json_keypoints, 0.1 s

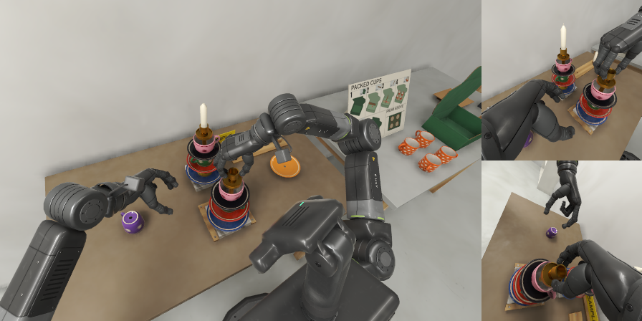R 463 -44 268, 0 0 -100, 53 85 0, 32, tips 15 23 124, 23 70 125, 6 70 125, -10 40 65, -21 39 59. L 490 133 252, -29 -50 -82, -87 50 0, 60, tips 15 -9 124, 24 -84 126, 7 -84 125, -10 -41 66, -21 -39 59. Base. Camera 158 210 786, 48 -43 -76, -57 -81 10
{"right": {"points": [463.0, -43.2, 388.2, 448.9, -65.6, 268.4, 476.3, -21.6, 268.1], "thumb": [15.2, 23.2, 124.4], "index": [23.3, 70.4, 125.1], "middle": [6.5, 69.6, 125.5], "ring": [-10.2, 40.4, 65.4], "little": [-21.2, 39.4, 59.4]}, "left": {"points": [524.2, 192.4, 350.0, 455.1, 152.6, 251.8, 524.4, 112.7, 251.9], "thumb": [14.8, -9.2, 124.5], "index": [23.8, -84.3, 125.5], "middle": [6.5, -84.1, 125.3], "ring": [-9.7, -40.7, 66.0], "little": [-21.4, -38.9, 59.3]}, "base": [0.0, 0.0, 0.000]}

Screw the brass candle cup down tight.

{"right": {"points": [463.2, -43.3, 388.3, 454.5, -63.4, 268.4, 471.0, -23.0, 268.3], "thumb": [15.2, 28.3, 124.4], "index": [23.3, 67.3, 125.1], "middle": [6.5, 64.6, 125.5], "ring": [-10.2, 39.9, 65.8], "little": [-21.6, 39.3, 59.4]}, "left": {"points": [524.3, 192.7, 349.7, 455.1, 153.0, 251.5, 524.4, 113.0, 251.5], "thumb": [14.9, -8.6, 124.4], "index": [23.8, -83.7, 125.5], "middle": [6.5, -83.7, 125.3], "ring": [-9.8, -40.6, 66.1], "little": [-20.8, -38.2, 58.7]}, "base": [-0.1, -0.1, 0.000]}
